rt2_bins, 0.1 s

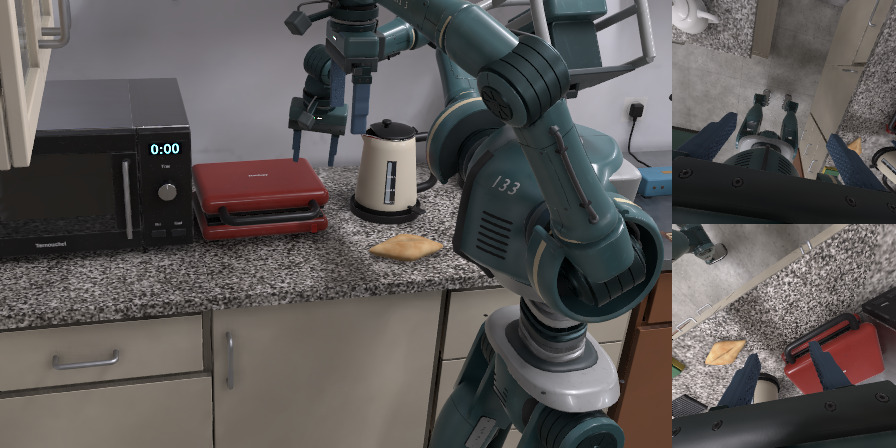R 296 -436 283, 1 -22 -98, 96 -29 7, 60. L 352 -10 526, 0 0 -100, 0 -100 0, 110. Camera 668 1105 915, -24 -86 -44, -97 24 5

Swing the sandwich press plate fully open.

0 130 120 119 125 122 101 131 128 128 128 128 128 128 0
